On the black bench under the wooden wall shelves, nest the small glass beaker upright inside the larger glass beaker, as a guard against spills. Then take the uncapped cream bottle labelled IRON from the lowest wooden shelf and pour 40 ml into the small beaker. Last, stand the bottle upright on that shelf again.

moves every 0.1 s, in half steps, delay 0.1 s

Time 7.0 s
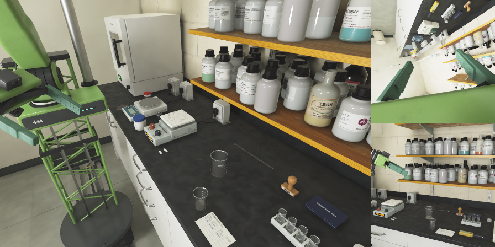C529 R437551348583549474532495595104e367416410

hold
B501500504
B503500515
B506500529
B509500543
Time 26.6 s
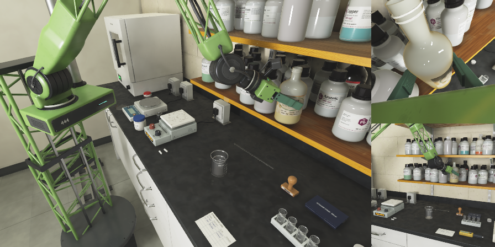C529 R584573410589545500500500400072e469449433

R404496498
R406494500
R418494501
R443494500
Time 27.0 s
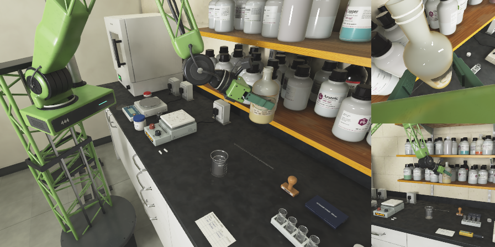C529 R563572410589545500500500400072e459441432

R468498501
R487498500
hold
hold
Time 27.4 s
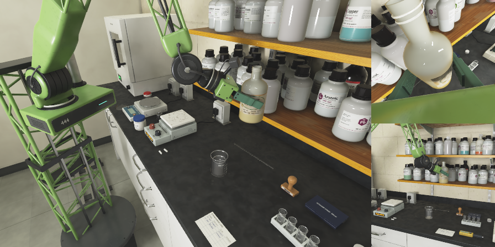C529 R557571410589545500500500400072e455438431

hold
R496510511503498500500
R489522526508498501500
R480540544517496503500
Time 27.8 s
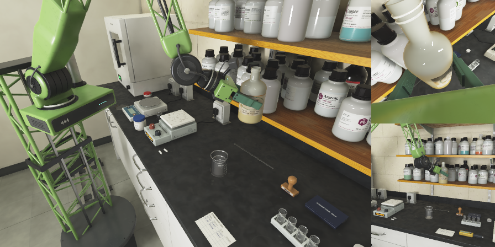C529 R556573411589546502501502400072e455439431

R472554560524492502500
R468562571527490503500
R466564575528490504500
R463564577528490504500
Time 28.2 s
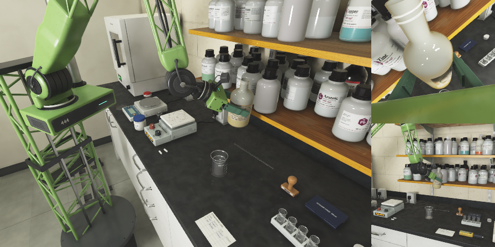C529 R550585425588546514506520402072e462444430

R461562576528490504500
R463562575530490503500
R463560575530490503500
R462560573528490504500
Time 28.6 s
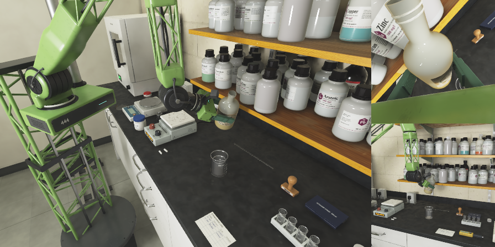C529 R541599442585544530511541409072e472455429

R462558573528490504500
R462556570530490503500
R464554566530492503500
R467552557530492503500
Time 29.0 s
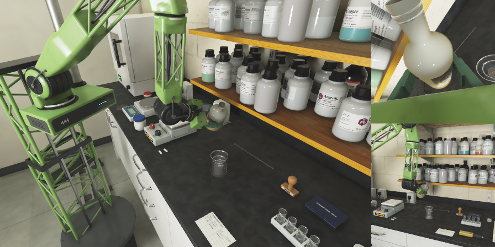C529 R533611457581538545515560421072e484469428

R473548547531494505500
R479546533532494506500
R487542522532496506500
R494538509533498508500
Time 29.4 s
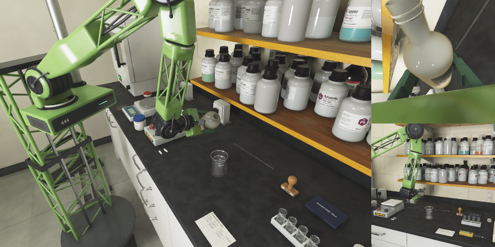C529 R528622466577529556515577438072e494487425

R498536501533498508500
R499536496533500508500
R500534493536500508500
R500530493536500508500
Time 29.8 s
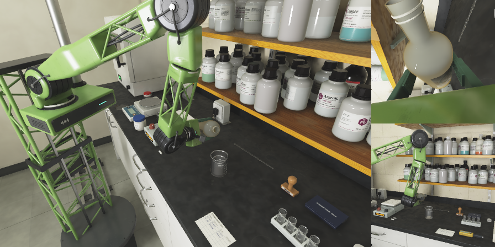C529 R527630467576519563510591461072e500503419

R501528492534500509500
R502526493532500509500
R502524493530500507500
R501514494524502505500
